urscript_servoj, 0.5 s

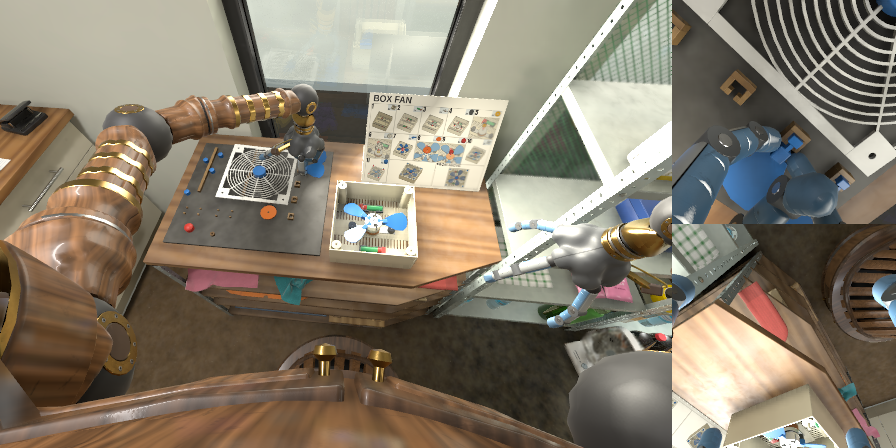R joints -69 -55 90 144 73 -109 -75, 366 -420 213, 9 15 -99, -25 96 12, 195, tips 0 -110 179, 109 0 179, 0 109 179, -109 0 179. L joints 30 74 -103 73 74 -77 -43, 776 188 31, 0 9 -100, 0 100 9, 106, tips 0 151 152, 18 0 180, 0 26 114, -17 0 180. Torso joints 413. Base. Head 6 60. Camera 102 5 821, 49 5 -87, 10 -100 0
servoj([-1.2081, -0.9613, 1.5734, 2.5121, 1.2754, -1.9036, -1.3052]) # right
rq_move(0) # right
set_thumb([0.000, -0.110, 0.179]) # right
set_index([0.109, 0.000, 0.179]) # right
set_middle([0.000, 0.109, 0.179]) # right
set_ring([-0.109, 0.000, 0.179]) # right
servoj([0.5239, 1.2948, -1.7940, 1.2708, 1.2961, -1.3448, -0.7436]) # left
rq_move(117) # left
set_thumb([0.000, 0.151, 0.152]) # left
set_index([0.018, 0.000, 0.180]) # left
set_middle([0.000, 0.026, 0.114]) # left
set_ring([-0.017, 0.000, 0.180]) # left
set_torso([0.413])
set_base([0.000, 0.000, 0.0000])
set_head([0.0980, 1.0501])

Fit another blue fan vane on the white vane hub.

servoj([-1.2094, -0.9614, 1.5738, 2.5115, 1.2753, -1.9037, -1.3045]) # right
servoj([0.5230, 1.2942, -1.7940, 1.2684, 1.2963, -1.3441, -0.7451]) # left
set_index([0.009, -0.001, 0.179]) # left
set_ring([-0.009, 0.000, 0.178]) # left
set_base([0.000, 0.000, -0.0003])
set_head([0.0957, 1.0504])
